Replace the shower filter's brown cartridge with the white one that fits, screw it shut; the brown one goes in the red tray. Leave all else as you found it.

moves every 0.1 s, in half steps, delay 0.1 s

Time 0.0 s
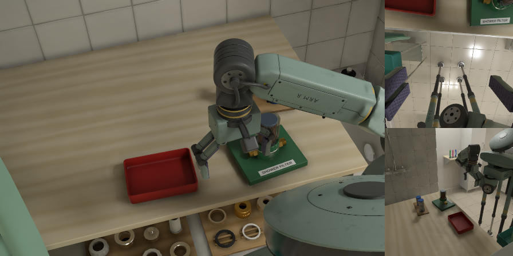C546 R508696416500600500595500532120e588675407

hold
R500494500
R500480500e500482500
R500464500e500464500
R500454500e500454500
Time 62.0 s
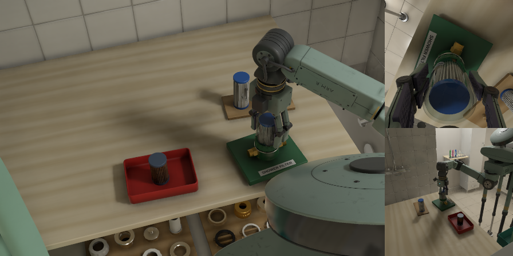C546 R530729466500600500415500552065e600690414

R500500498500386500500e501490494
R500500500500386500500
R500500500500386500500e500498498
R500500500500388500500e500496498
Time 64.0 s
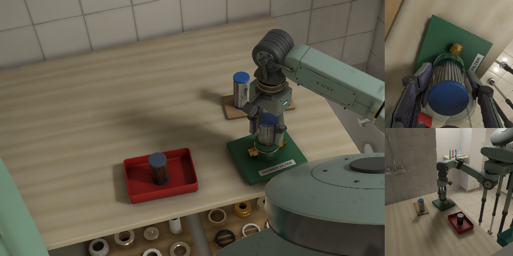C546 R530729466500600500557500418055e600685411

R500500500500606500490
R500500500500608500500e496478489
R500500500500606500500e500500500
R500500500500606500500e500504502
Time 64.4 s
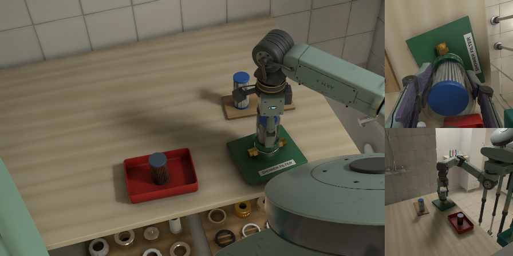C546 R530729466500600500484500401054e600681409

R500500500500604500500e501508504
R500500500500606500500e500502502
R502500500500604500500e500502502
R502500500500606500500
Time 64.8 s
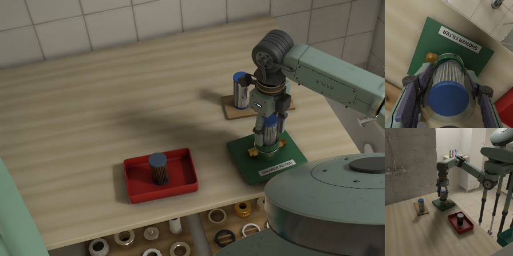C546 R530729466500600500420500440054e600681410

R502500500500606500500e500500500
R502500500500606500500e500502502
R502500500500606500500e501510504
R502500500500608500500e500500500
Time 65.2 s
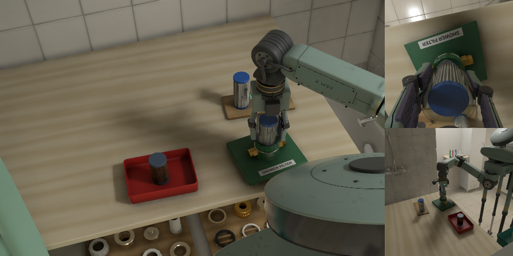C546 R530729466500600500401500512054e599681410

R502500500500608500500e502506502
R502500500500604500500e500496498
R502500500500606500500e500498498
R502500500500604500500e500498498
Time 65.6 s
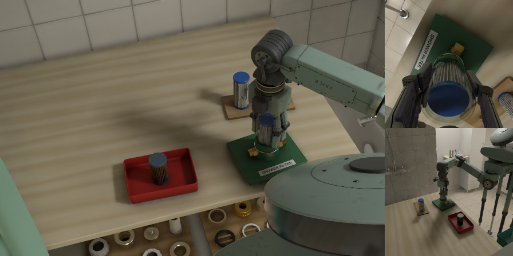C546 R530729466500600500437500578054e599681410

R502500500500606500500e502504500
R502500498500608500500e502502498
R502500498500606500500
R502500498500598500500
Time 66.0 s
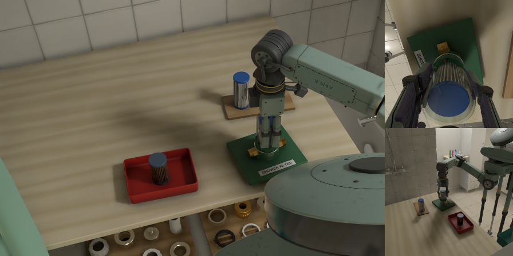C546 R530729466500600500509500600054e599680409

R502500498500564500500
R502500498500526500500
hold
hold
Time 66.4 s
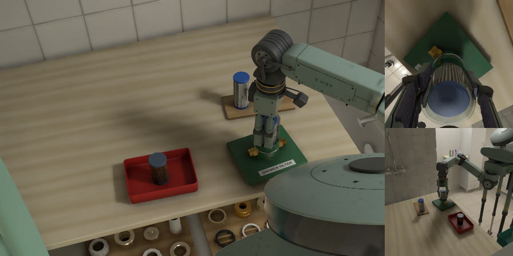C546 R530729466500600500537500593054e598676408

R500500500500500500500
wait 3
R502500498500492500511
R502500498500480500500
R500500500500444500500
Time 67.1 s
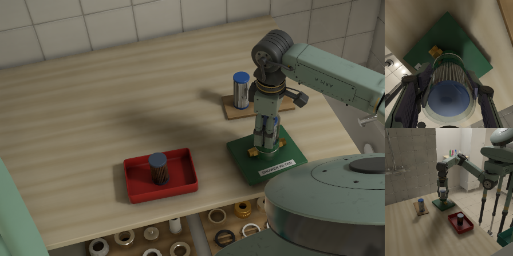C546 R530729466500600500531500595061e599677408

R500500500500410500500
R500500500500390500500
R500500500500386500500
R500500500500386500500e504546521
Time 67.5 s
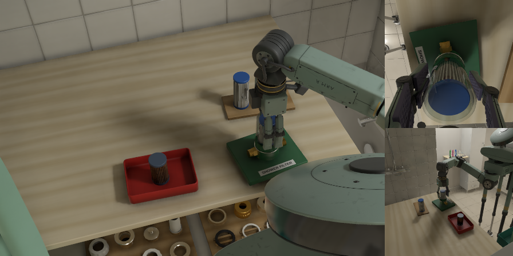C546 R530729466500600500460500592065e600684411

R500500500500386500500
R500500500500386500500e501514506
R498500500500386500500
R500500500500386500500e500498500
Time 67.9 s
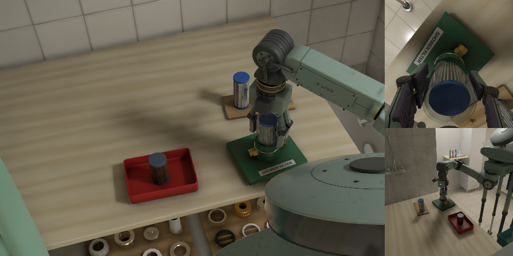C546 R530729466500600500405500532065e600690413

R500502500500386500500e500498498
R502500500500384500500e500500500
R500500500500388500500e500498498
R500500500500386500500e500496498
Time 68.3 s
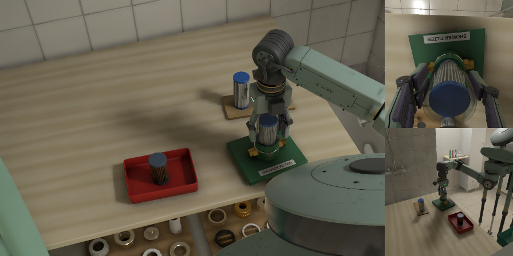C546 R530729466500600500412500453065e600689413

R500500500500386500500e501494496
R500500500500384500500
R500500500500386500500e500498498
R500500500500388500500e502500498
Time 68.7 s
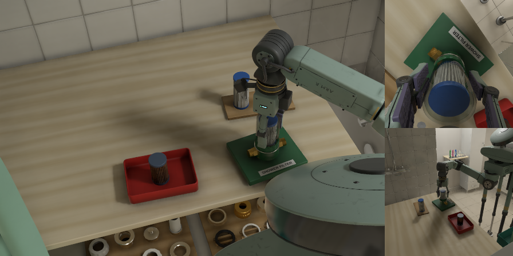C546 R530729466500600500476500403065e600690413

R500498500500386500500e500496498
R500500500500386500500e502504500
R500500500500388500500e502508502
R500500500500384500500e500496498
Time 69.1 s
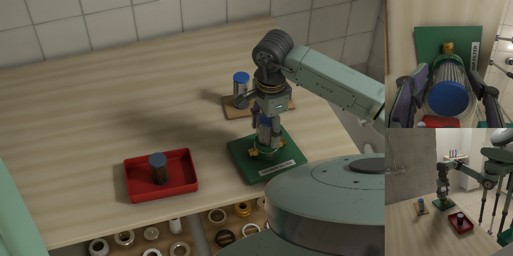C546 R530729466500600500555500417065e600690414

R500500500500394500460
R500500500500428500460
R500502500500476500460
R500500500500536500460
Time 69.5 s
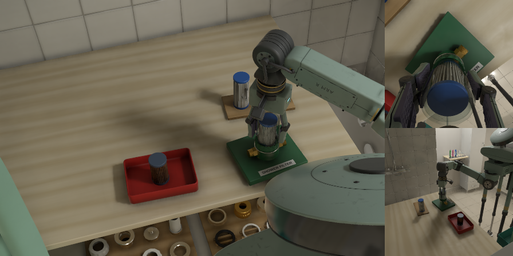C546 R530729466500600500589500455055e600691414

R500500500500584500490
R500500500500606500490
R500500500500612500490e498456479
R500500500500610500500
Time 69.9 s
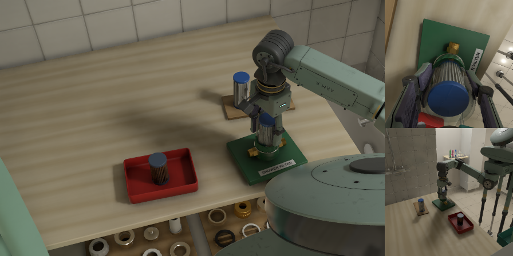C546 R530729466500600500541500409055e600685411

R500500500500612500500e496474489
R500500500500612500500e497490495
R500500500500610500500e500500500
R500500500500612500500e500498500
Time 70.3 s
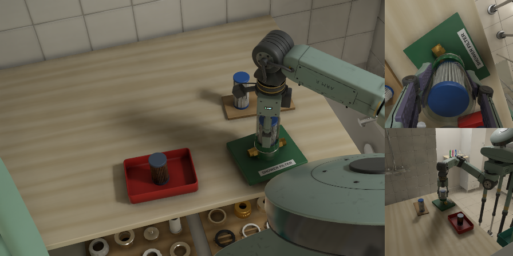C546 R530729466500600500462500408054e600681409

R500500500500610500500e500502502
R500500500500612500500e498500502
R502502500500610500500e500504502
R502502500500612500500e500498500
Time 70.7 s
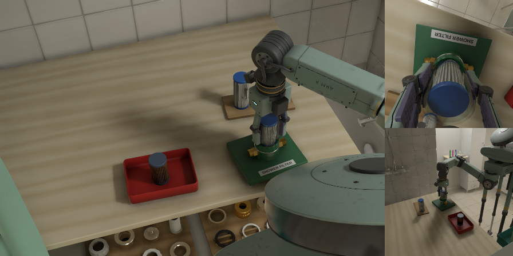C546 R530729466500600500407500463054e600681410

R502500500500612500500e500502502
R502500500500610500500e500500500
R502500500500610500500e500504502
R502500500500610502500e500500498
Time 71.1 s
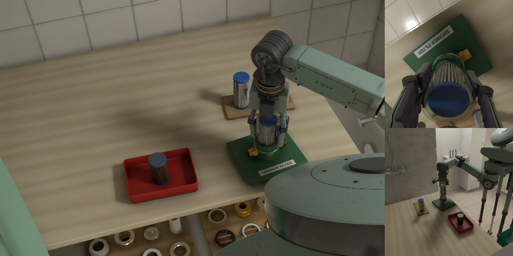C546 R530729466501600500409500542054e599681410

R502500500500606502500e502502498
R502500500500588500500e504508503
R502500500500564500500
R502500500500552500500
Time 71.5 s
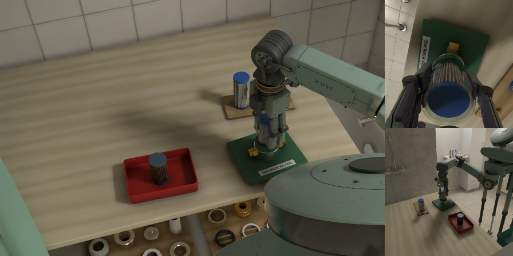C546 R530729466500600500451500587054e599682410

R502500500500548500500
R502500500500550500500e501496496
R502500500500546500500e505516505
R502500500500530500500
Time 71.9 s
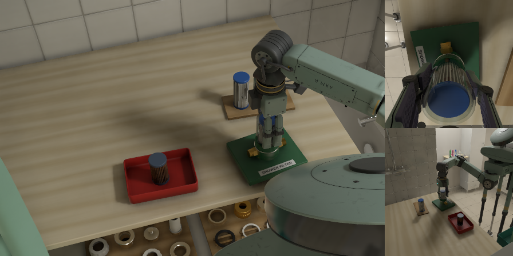C546 R530729466500600500482500598055e599681410

hold
hold
hold
R498500500500506500514
hold
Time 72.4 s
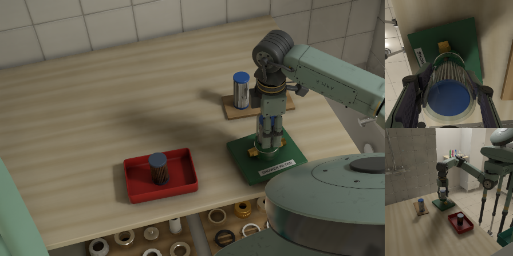C546 R531729466500600500486500599054e600682410

hold
hold
hold
hold
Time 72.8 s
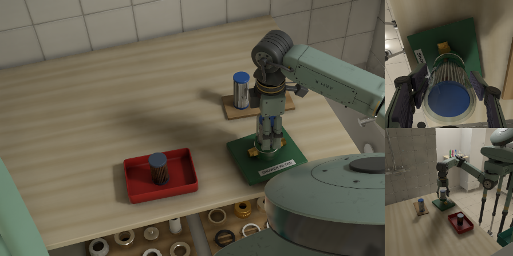C546 R530729466500600500488500599069e599681410

R500484500500500500531
R500454500e494488499
R500424498
R500408500
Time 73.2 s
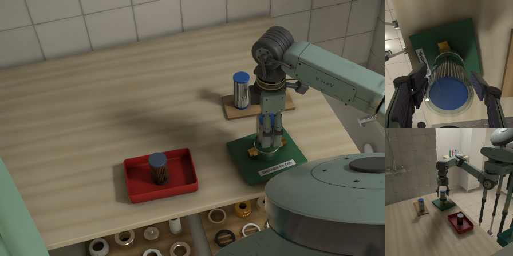C546 R530723466500600500489500599076e598679409

R500404490
R502408470e489466484
R503426452e504494489
R503450438e515504485
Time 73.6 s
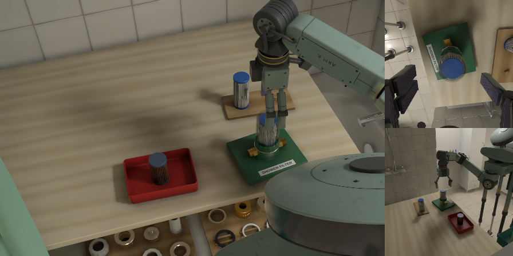C546 R530704462500600500488500599100e596672407

R504476448e517502483
hold
R501500494
hold
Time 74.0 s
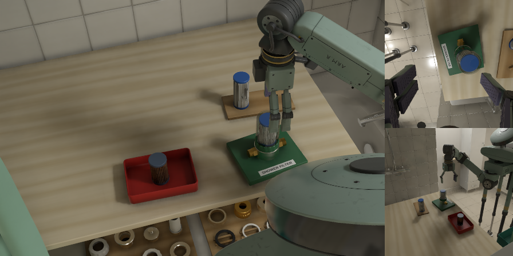C546 R531699454500600500489500599100e598673405

hold
hold
hold
hold
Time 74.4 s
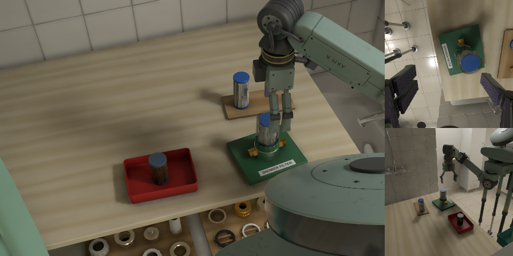C546 R531699454500600500489500599099e598673405

hold
hold
hold
hold
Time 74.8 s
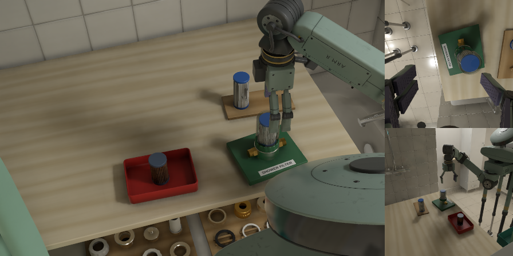C546 R531699454500600500489500599100e598673405

hold
hold
hold
hold
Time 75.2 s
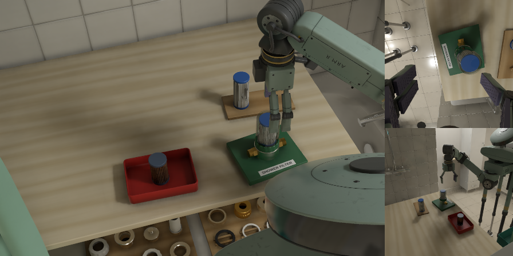C546 R531699454500600500489500599100e598673405

done
